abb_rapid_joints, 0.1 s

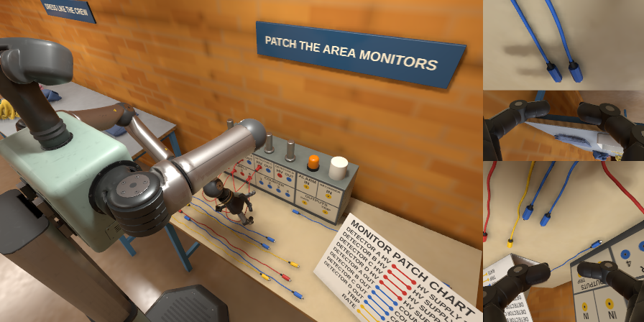R joints 87 9 -137 108 -78 -33 161, 453 -220 147, 36 -44 -82, 80 60 2, 26, tips 0 -23 129, 23 101 131, 0 22 131, -23 102 130. L joints 69 23 -129 98 -77 -51 161, 426 289 64, 35 48 -81, -90 40 -15, 27, tips 0 23 129, 23 -101 131, 0 -21 131, -23 -102 130. Torso joints 927. Base. Camera -61 -646 1071, 56 48 -68, 59 -80 -9
T_ROB_R: MoveAbsJ [87.4,8.9,-136.9,107.6,-78.0,-32.6,160.6], vmax, fine, tool0;
T_ROB_R: g_MoveTo 26.4;
T_ROB_R: Set_thumb [0.0,-22.6,129.1];
T_ROB_R: Set_index [23.0,101.1,130.6];
T_ROB_R: Set_middle [0.0,21.6,130.7];
T_ROB_R: Set_ring [-23.0,101.8,130.0];
T_ROB_L: MoveAbsJ [69.4,23.2,-129.3,98.2,-77.4,-51.0,161.3], vmax, fine, tool0;
T_ROB_L: g_MoveTo 27.0;
T_ROB_L: Set_thumb [0.0,23.3,128.9];
T_ROB_L: Set_index [23.0,-100.8,130.9];
T_ROB_L: Set_middle [0.0,-21.5,130.9];
T_ROB_L: Set_ring [-23.0,-101.9,129.5];
Set_torso [926.9];
Set_base [0.0,0.0,0.0];

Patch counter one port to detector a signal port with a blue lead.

T_ROB_R: MoveAbsJ [84.1,12.8,-138.3,106.2,-77.7,-33.3,164.1], vmax, fine, tool0;
T_ROB_R: g_MoveTo 26.2;
T_ROB_R: Set_thumb [0.0,-22.9,129.2];
T_ROB_R: Set_index [23.0,102.7,129.5];
T_ROB_R: Set_middle [0.0,21.5,130.7];
T_ROB_R: Set_ring [-23.0,103.8,127.9];
T_ROB_L: MoveAbsJ [68.7,22.8,-129.2,96.8,-76.8,-51.1,161.6], vmax, fine, tool0;
T_ROB_L: g_MoveTo 26.9;
T_ROB_L: Set_index [23.0,-103.1,128.6];
T_ROB_L: Set_ring [-23.0,-102.2,129.3];
Set_torso [925.2];
Set_base [0.1,0.0,0.0];
